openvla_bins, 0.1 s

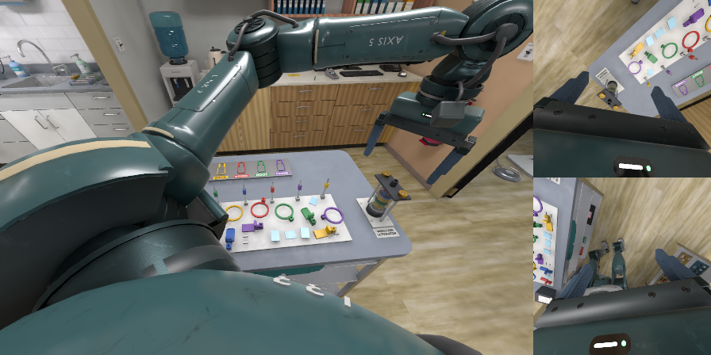R 388 150 113, 0 72 70, 69 50 -52, 110. L 268 -31 361, 0 72 69, -69 -50 52, 110. Base. Head 46 44. Camera 595, 0 -72 -69

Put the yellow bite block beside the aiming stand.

128 128 128 128 128 128 255 128 128 128 128 128 128 255 136 126 118 128 128
